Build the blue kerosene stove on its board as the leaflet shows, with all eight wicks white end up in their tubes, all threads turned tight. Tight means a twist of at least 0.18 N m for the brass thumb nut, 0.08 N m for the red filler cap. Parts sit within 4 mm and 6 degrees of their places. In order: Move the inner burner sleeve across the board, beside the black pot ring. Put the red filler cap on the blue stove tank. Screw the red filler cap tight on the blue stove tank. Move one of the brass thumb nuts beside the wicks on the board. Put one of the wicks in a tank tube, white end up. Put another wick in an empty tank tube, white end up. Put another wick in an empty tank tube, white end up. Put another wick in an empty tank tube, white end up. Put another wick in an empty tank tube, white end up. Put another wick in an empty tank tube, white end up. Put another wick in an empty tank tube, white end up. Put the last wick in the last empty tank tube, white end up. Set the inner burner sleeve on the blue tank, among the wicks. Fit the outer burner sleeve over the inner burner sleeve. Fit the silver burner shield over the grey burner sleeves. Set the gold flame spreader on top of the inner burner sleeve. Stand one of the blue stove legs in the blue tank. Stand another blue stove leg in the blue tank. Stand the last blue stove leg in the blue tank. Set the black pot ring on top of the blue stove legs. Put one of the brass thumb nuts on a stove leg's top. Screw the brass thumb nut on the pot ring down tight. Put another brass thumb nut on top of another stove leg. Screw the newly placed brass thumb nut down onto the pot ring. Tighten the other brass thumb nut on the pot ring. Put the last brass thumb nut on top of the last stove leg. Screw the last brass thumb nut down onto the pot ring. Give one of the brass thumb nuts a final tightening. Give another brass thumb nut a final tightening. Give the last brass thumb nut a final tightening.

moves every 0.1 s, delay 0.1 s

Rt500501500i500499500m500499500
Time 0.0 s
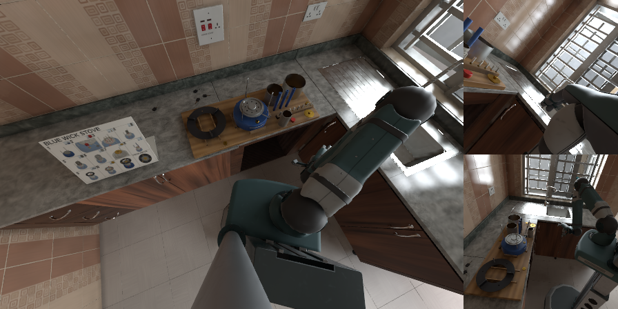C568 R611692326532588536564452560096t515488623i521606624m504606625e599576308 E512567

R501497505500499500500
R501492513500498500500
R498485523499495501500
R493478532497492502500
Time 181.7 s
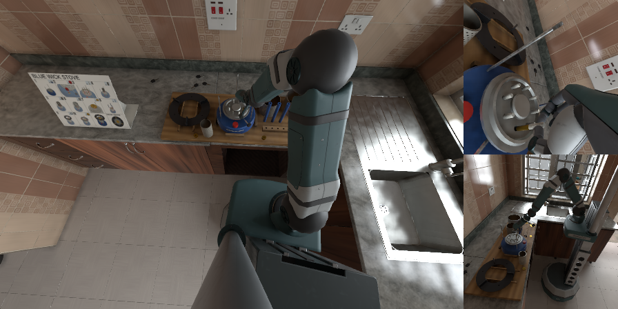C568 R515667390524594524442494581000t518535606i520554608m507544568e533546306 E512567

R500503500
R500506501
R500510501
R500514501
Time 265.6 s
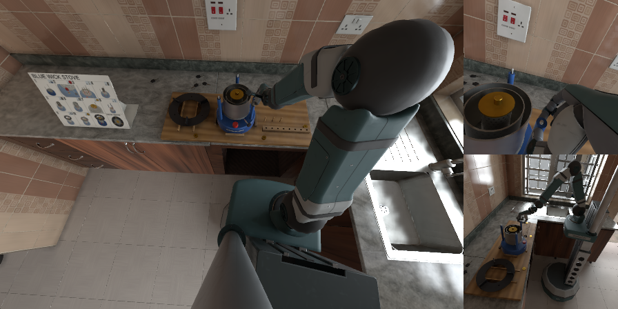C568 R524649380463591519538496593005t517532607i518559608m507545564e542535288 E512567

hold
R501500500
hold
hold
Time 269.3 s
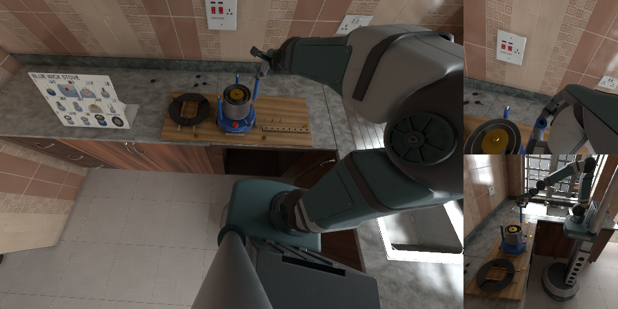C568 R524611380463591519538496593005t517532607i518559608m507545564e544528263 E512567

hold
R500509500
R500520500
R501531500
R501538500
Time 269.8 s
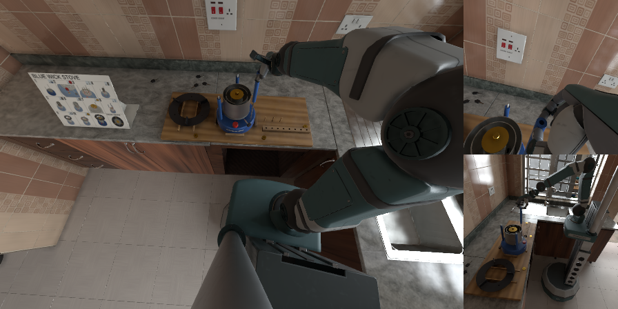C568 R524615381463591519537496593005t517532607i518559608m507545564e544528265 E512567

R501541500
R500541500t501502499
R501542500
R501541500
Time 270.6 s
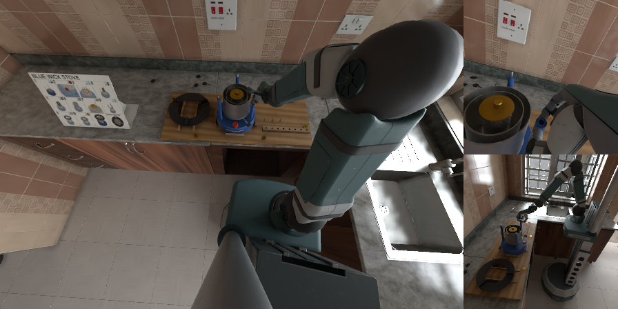C568 R524648380463591519538496593005t518532607i518559608m507545564e542535288 E512567

R500507500
hold
hold
hold
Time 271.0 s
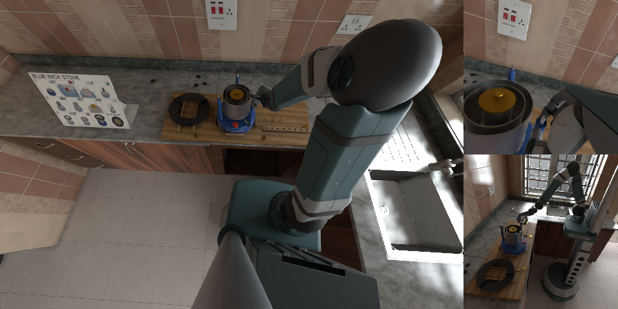C568 R524651381463591520538496593005t518532607i518559608m507545564e541536290 E512567

Rt499501499i500498499
Rt500500499i500499500
Rt500498500i500502500
Rt500495501i500504499
Rt499492501i499508499m500499502
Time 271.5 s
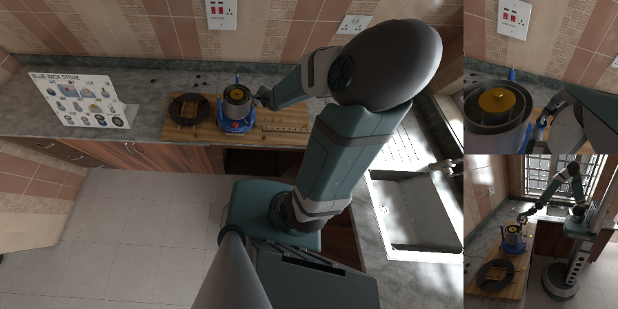C568 R524651381463591520538496593008t518530607i518561608m507545564e541536290 E512567

Rt499494501m500499505
Rt499499499m500500506
Ri500501500m500500506
R501496499m500500505
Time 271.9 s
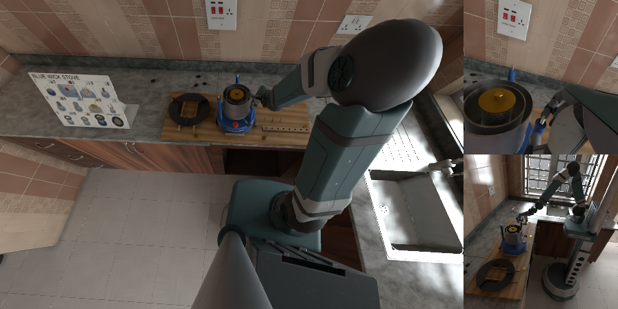C568 R524651381463591520538496593016t517525607i517568608m507544569e541536290 E512567

R503487498500501500500
R505480497m500500502
R505479496500501500500
R504485497
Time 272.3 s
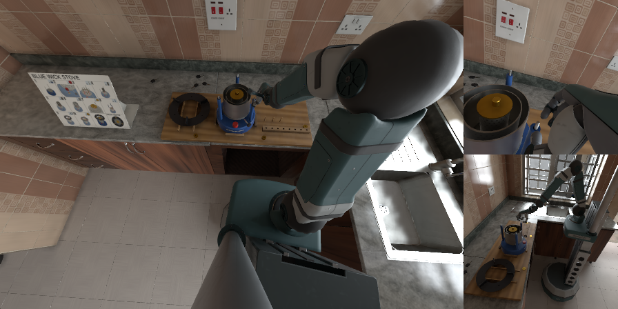C568 R526645380463591520539495592015t517526606i517568608m507544573e542534286 E512567

R502493499
hold
hold
Rt500500501i499501502
Rt501494509i498508511
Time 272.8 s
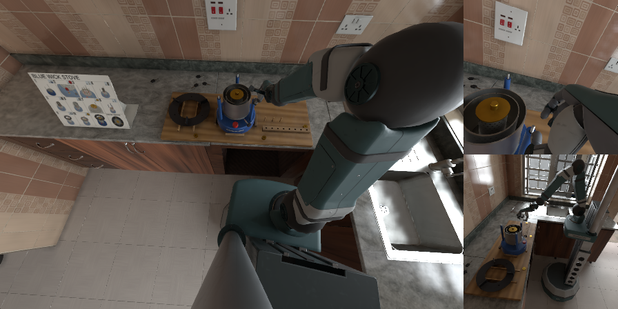C568 R526642379463591520539496592015t517526607i517568608m507544574e543532282 E512567

Rt500481517i497523517
Rt500470516i499531514
Rt498469508i500525506
Rt499479501
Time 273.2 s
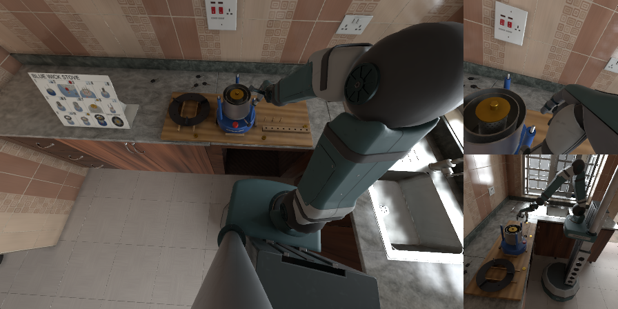C568 R526642379463591520539496592051t517503624i514596626m507544574e543532282 E512567

Rt498490498i500506498
Rt499496499i500504499
hold
R496497501500499500500t500512501i500488501
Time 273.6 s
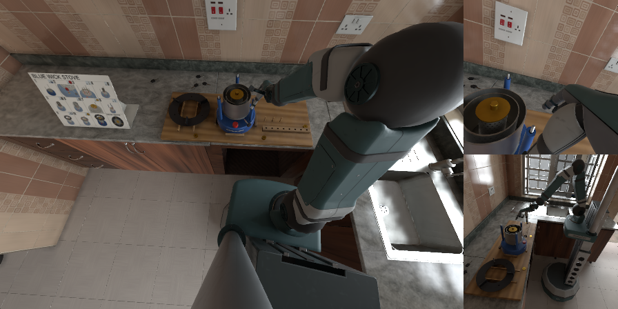C568 R526642379463591520539496592071t515488623i515605624m507544574e543532282 E512567

R488492504500498500500i500489501
R478486507500495500500t500512501i500485501
R467481510500493500500t500508500i500499500
R457480512501492501500t500505500i501495500
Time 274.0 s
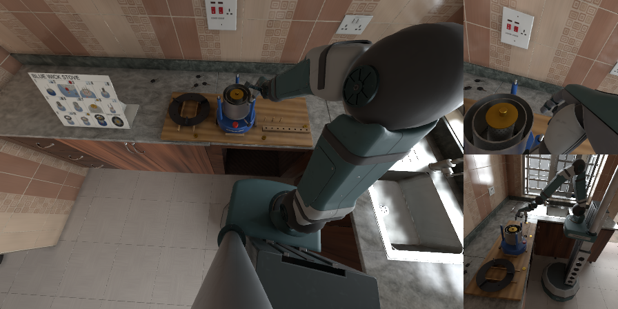C568 R520638381462591518534496594052t515501624i515591625m507544574e542532281 E512567

R450483512502492503500t500504500i500496500
R447492510503493504500t500504500i500496500
R447502508505494506500
R447510506506495508500t500508500i500495500m500500498
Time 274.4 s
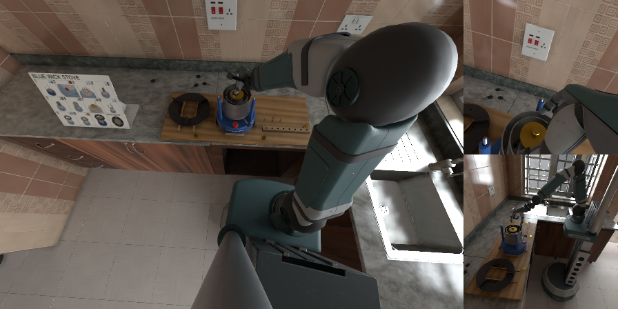C568 R497633387456588517523493597044t515507625i515587626m507544574e536534285 E512567

R448515505506496509500t500501500i500498500m500500501
R448517504505497510500t500504500i500494500m500500499
R448518504505497511500t500497500i500502500m499500502
R448519504505497511500
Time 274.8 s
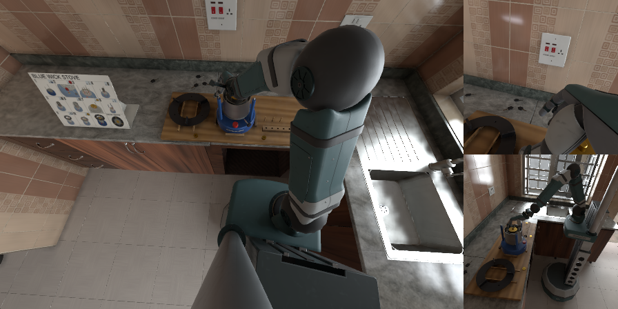C568 R478639389445581520520489597038t515510625i515583626m507544573e530538291 E512567

R448521504505497511500m500500501
R453528504505497511500
R462538503504498509500
R475548502502499506500
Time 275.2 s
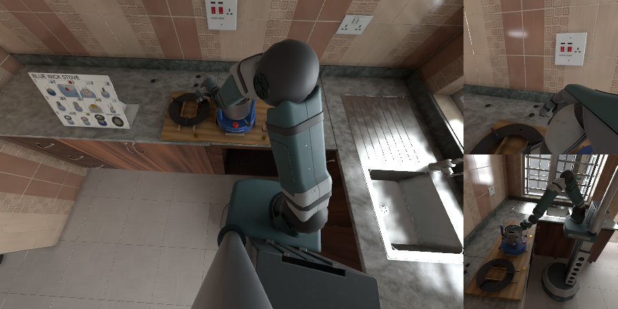C568 R458649391433571523517485597042t515507625i515586626m506544574e519547302 E512567

R488554501501499503500
R497555500
R500552499
R500543499
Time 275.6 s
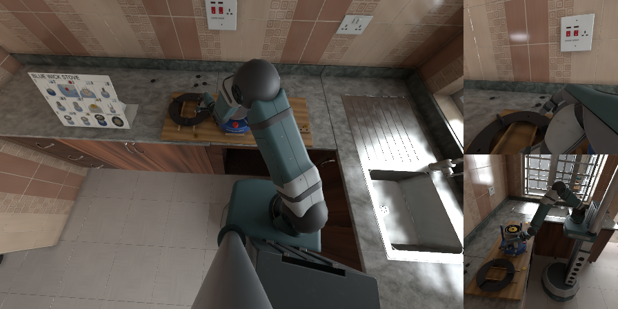C568 R453670392431568523517485597043t515507625i515586626m506544574e510563313 E512567

R501532499
R501519500
hold
hold
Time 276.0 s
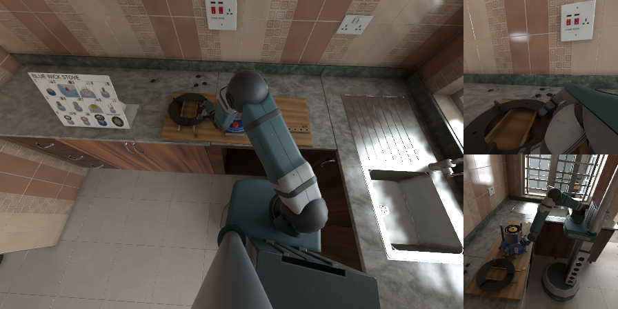C568 R452682392430568523517485597043t515507625i515586626m506544574e506574319 E512567

hold
R494504498500499500500
R487508495500498500500
R481512493500497500500
R479512493500496499500
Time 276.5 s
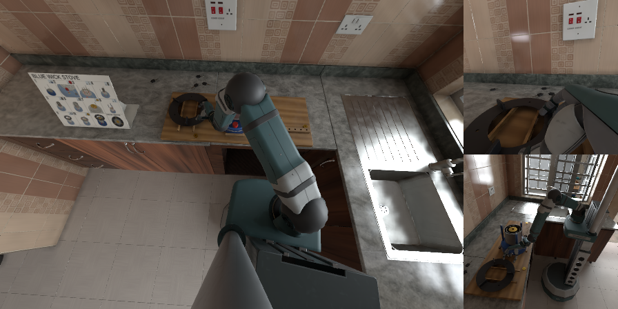C568 R450684391430568521515485598043t515507625i515586626m506544574e505575319 E512567

R479513492500496499500
R479512492500496500500
R478513492500496500500
R478512493500496500500
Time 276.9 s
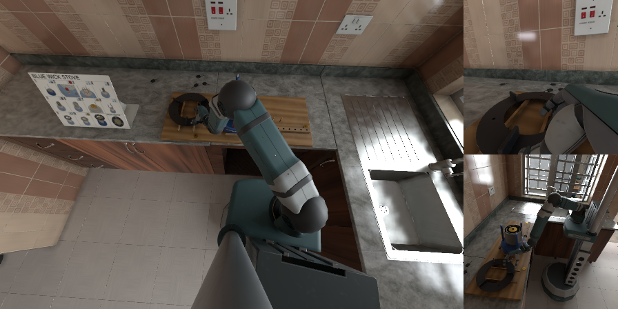C568 R441689388429569517509485598043t515507625i515586626m506544574e500581318 E512567

R481512493500497500500
R485509494500497500500
R491505496
hold
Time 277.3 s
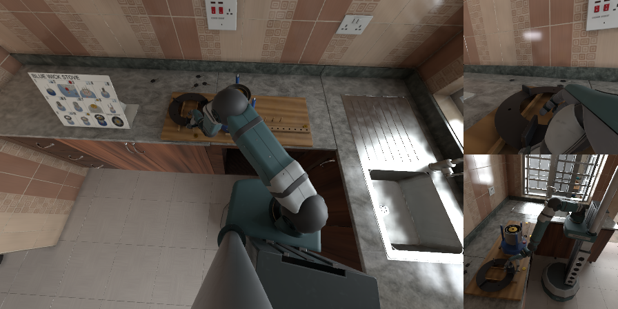C568 R433694385429569514505485599043t515507625i515586626m506544574e496586318 E512567

hold
hold
Rt500504500i500496500
hold
Rt500504500i500496500
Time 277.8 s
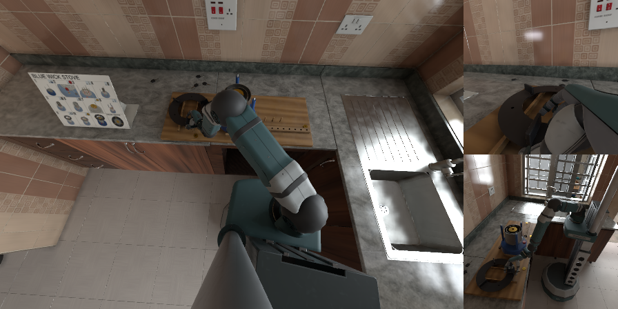C568 R432695384429569513504485599040t515509625i515584626m506544574e495587318 E512567

Rt500504500i500495500
hold
Rt500503500i500495500
Rt500503500i500499500
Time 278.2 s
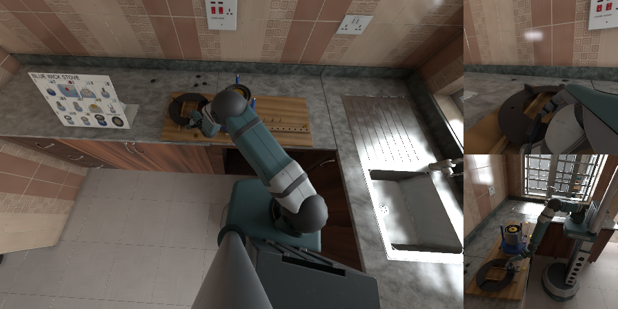C568 R432694384429569514504485599032t515514625i515579626m506544574e495587318 E512567

Rt500503500
Rt500504500
Rt500504500
Rt500504500
Rt500506499i501492499m500500499
Rt501514498i502484498m500500497
Rt501520496i502477496
R501499501500499498500t501520496i502479496m500500497
R502498501501498494500t501522495i502478495m500500497
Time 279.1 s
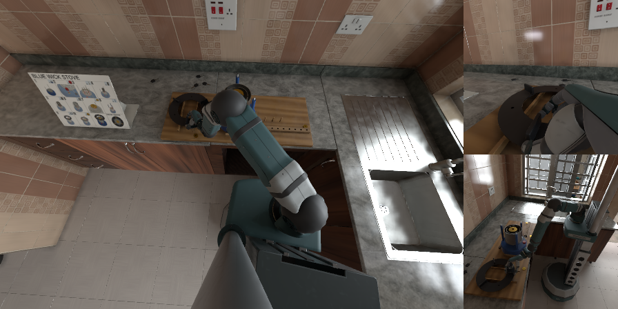C568 R432695384429569513504485599028t516518624i515577625m506544572e495587318 E512567

R504497501501496490500m500500497
R505497501501495488500m500500497
R506497501502494487500
R506497501503493487500m500500497
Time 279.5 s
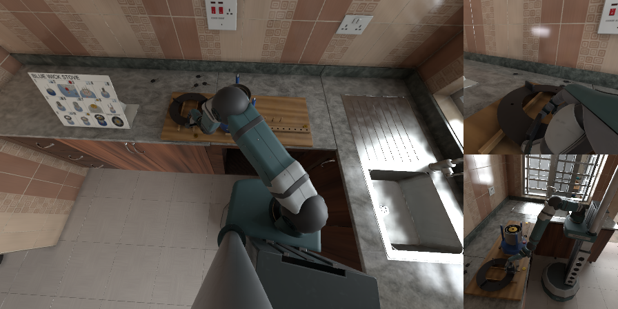C568 R434694385439578510496484599028t516518624i515577625m506544568e496583317 E512567

R506497501503492487500
R506497501503492487500
R506497501503493488500t498522495m500500497
R506498502503493490500
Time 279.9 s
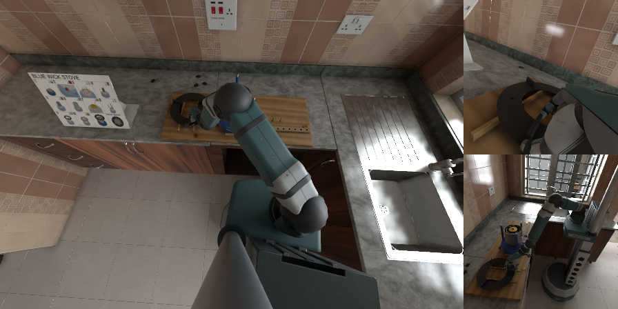C568 R437694385454588507482482597028t518518625i514577625m506544566e498580316 E512567

R505498501504493491500
R504498501503494493500
R503499500502496495500
R502499500
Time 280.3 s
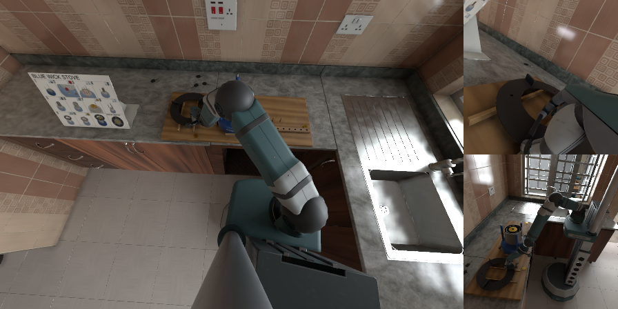C568 R440694386464593507472482594028t517518625i514577625m507544563e499578316 E512567

Rt497522495m500501499
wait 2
Rt498511498i502489498
Rt501500500i500499500m500499501
Rt500498500i500502500
Rt500496500i500504500
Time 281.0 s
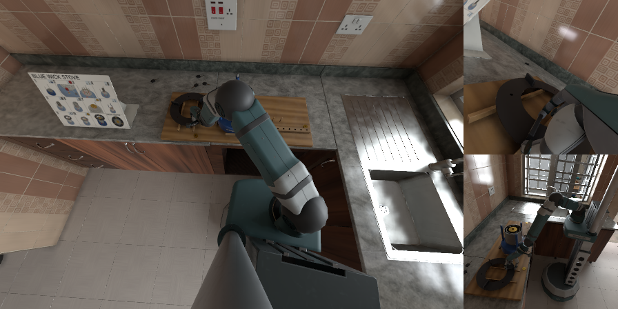C568 R440694386465593507471482594031t517516625i514579625m507544563e499578316 E512567

Rt499495500i500505500m500500503
Rt499495500i501504500m500500506
Rt499497500i501501500m500500506
Rt499499500m500500506
Rm500500505
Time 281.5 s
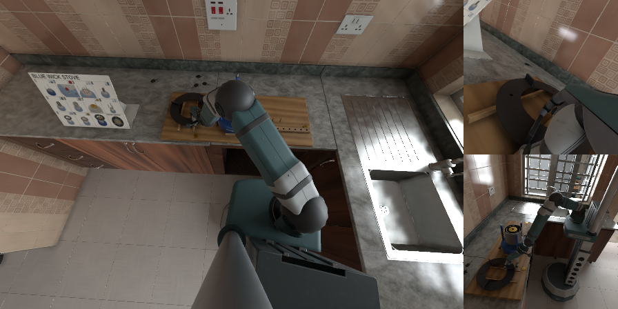C568 R440694386465593508471481594038t516511625i515583625m507544568e499578316 E512567

Rm500500504
hold
hold
R500501500499504504500m500500501
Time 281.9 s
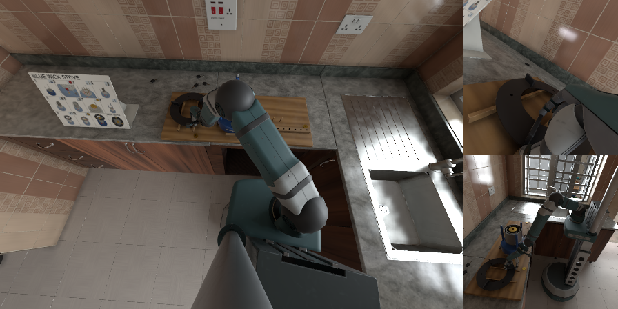C568 R440694386465593508471481594037t516511625i515583625m506544574e499578316 E512567

R500501500497507508500
R500501500498505507500
R500501500
Rt501501500
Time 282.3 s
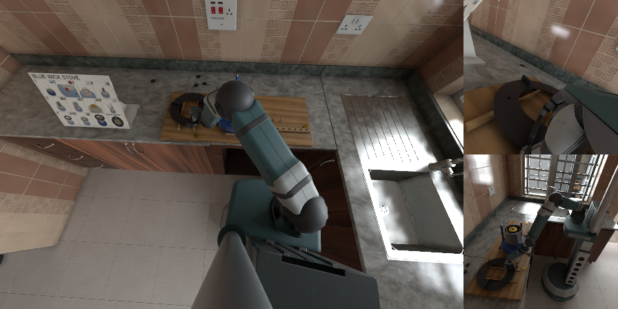C568 R439694386458590508478481596038t514511624i515583625m506544574e499579317 E512567

R500502500500500500500
Rt502505500i500495500
hold
Ri500495500
Rt501504500i500501500
Ri500501500
Rt502505500
Rt502503500i500496500
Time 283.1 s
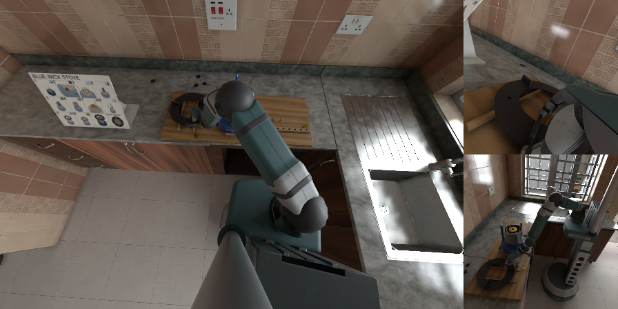C568 R439694386458590508478482596035t513512624i515581625m506544574e499579317 E512567

Rt502511499i501488499m500500498
Rt503520497i502480497m500500497
Rt503524496i503476495m500500497
Rm500500497
R501501501500500500500t502524495i503475494m500500497
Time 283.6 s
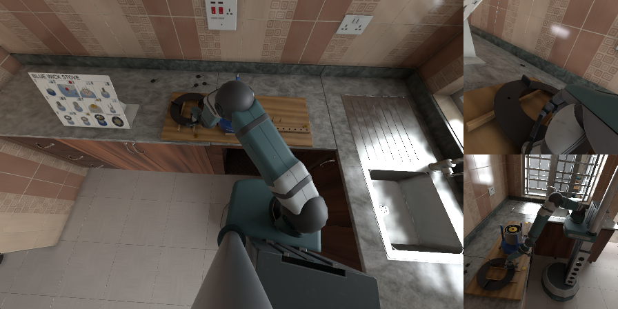C568 R439694386458590508478482596029t515517624i516577625m507544570e499579317 E512567

R501500501i502475494m500500497
R501494501t501524495m500500497
R502487501m500500497
R505477501501501500500
R509470502m500500497
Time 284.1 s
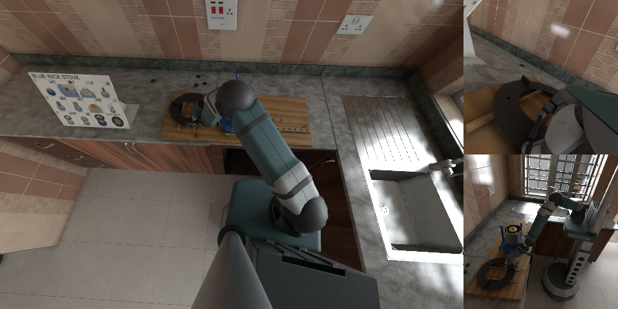C568 R440692386458591507478482596029t515516624i515576625m507544567e500577316 E512567

R512462503501502501500
R513458503501502501500
R514455503501502500500t500525495m500501498
R515456503501502500500
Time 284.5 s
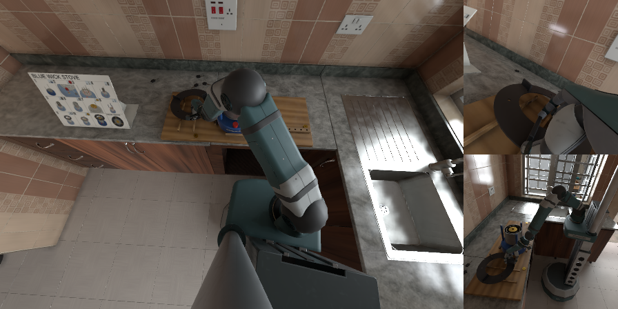C568 R444676386458591508481483597029t516516624i514577625m507544564e506563310 E512567

R514456502
R514456502501502500500
R514456503501502500500t499524494
R515457503501502500500
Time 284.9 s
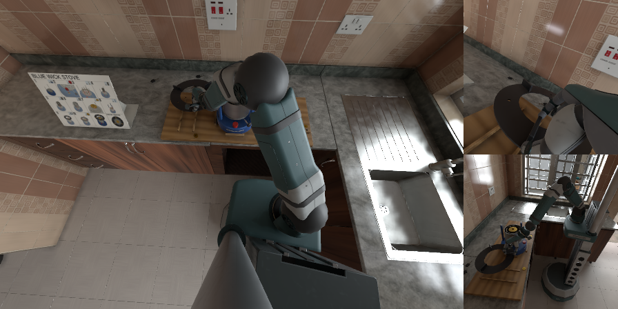C568 R449660387459591509484483597030t516516624i514577625m507545563e512554305 E512567

R518458501502502500500
R522460497502502500500
R528465493502503500500
R532470490502503500500t499524495
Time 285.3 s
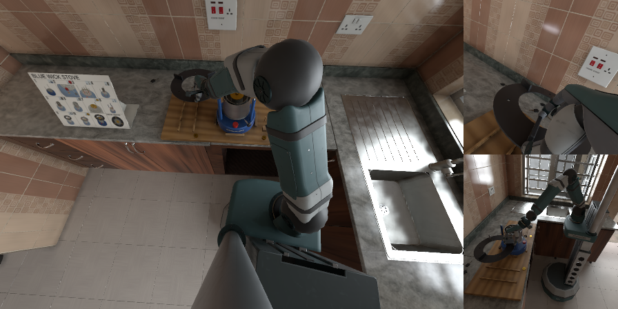C568 R456643387459591511487482598029t516516624i514577625m507545563e519544296 E512567

R536475487503503499500
R538479484503503499500
R539482483503503499500
R539482483503504499500
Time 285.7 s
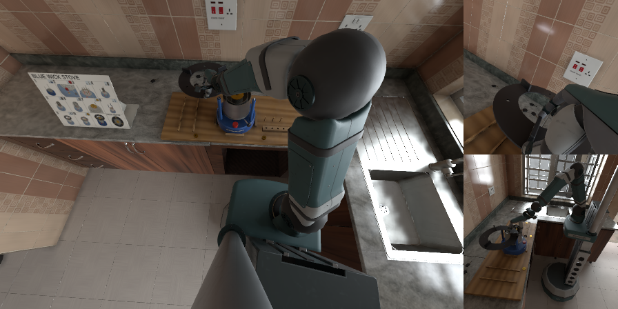C568 R470632381461591515491480598030t515516624i515577625m507545563e528536286 E512567

R539482484502504499500
R539482484502504499500
R540485483503505498500
R540489483503505499500
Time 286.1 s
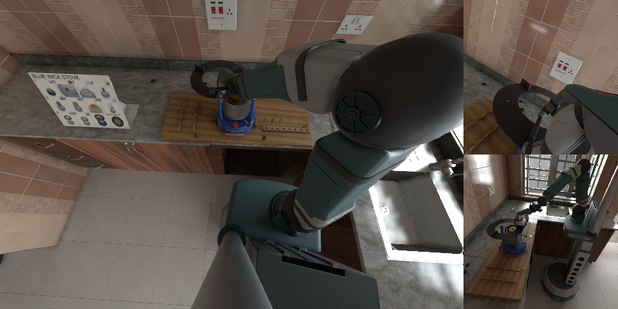C568 R486625374463591519497478598030t515516624i515577625m507545563e537530273 E512567

R537501486502505499500
R531512490501505499500
R521518495501503499500t499524495
R512518498
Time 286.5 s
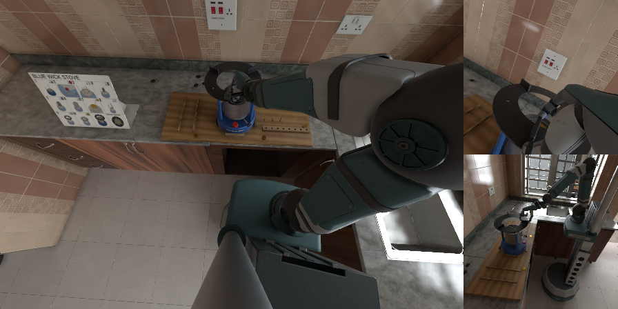C568 R500625368466591523504477597030t514516624i515577625m507545563e541528265 E512567

R506516499502501500500
R503512500
R502506500
R502501500
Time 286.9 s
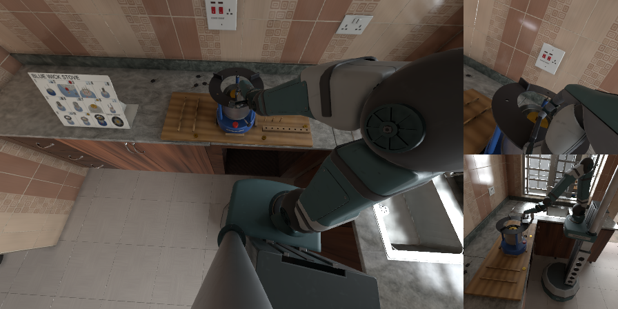C568 R503632367466591524505477597030t513516624i515577625m507545563e540529269 E512567

hold
R502498500502500500500
R501498500
hold
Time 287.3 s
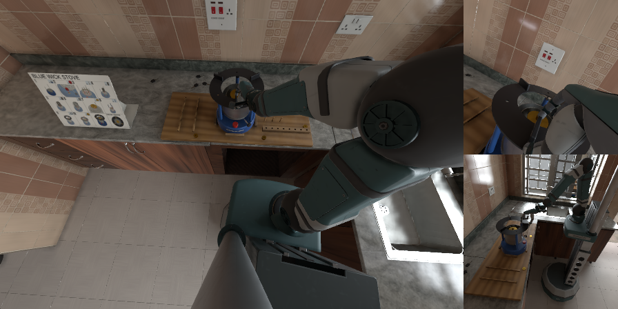C568 R503633367466591524505476597029t513516624i515577625m507545563e540529269 E512567

R501499500502500500500
R502501500
R503503501503501501500
R503503501503502502500
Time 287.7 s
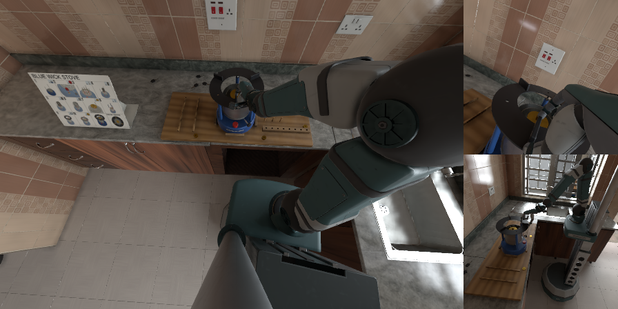C568 R503634367466591525505476597030t513516624i515577625m507545563e540529270 E512567

R502503500502502502500
R502502499502501501500
hold
hold
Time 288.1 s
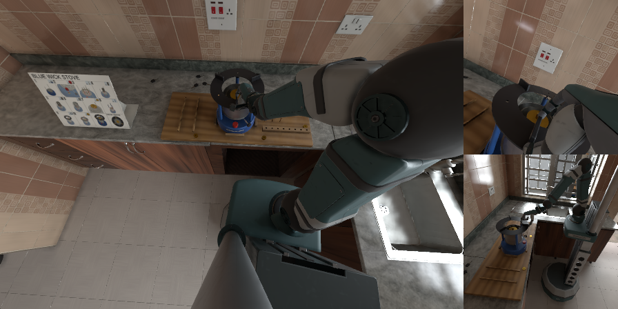C568 R503635368464590526508475596030t513516624i515577625m507545563e540529271 E512567

hold
R501502500
R501505500
R501506500
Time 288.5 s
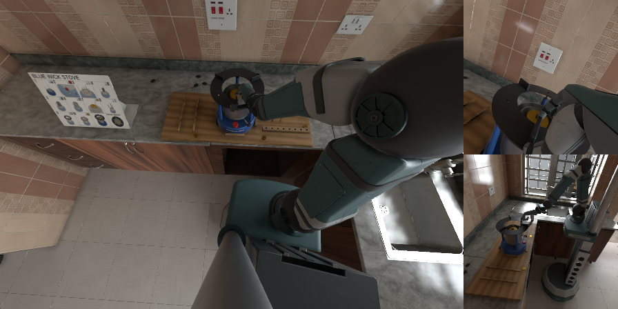C568 R503636368464590527508474596030t513516624i515577625m507545563e539530273 E512567

R501505500502500501500
R501505500
R501505500t502524495
R501504500
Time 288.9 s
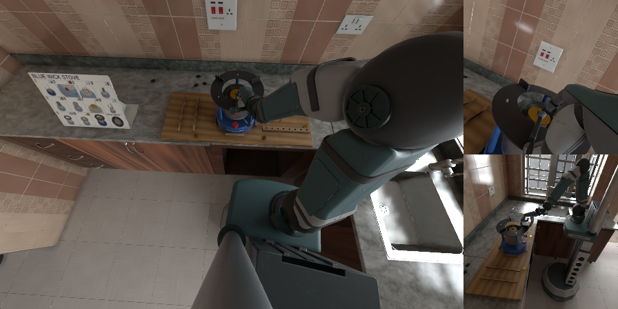C568 R503639368464589527508474596030t513516624i515577625m507545563e539530275 E512567

R501504499
hold
R502500500
hold
